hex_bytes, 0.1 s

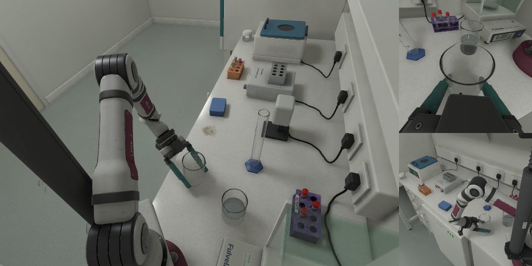R -52 616 396, 56 63 -53, -69 0 -72, 69. Camera 658, -5 72 69, 100 7 0

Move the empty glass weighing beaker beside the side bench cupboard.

7CC8168327B6839834428
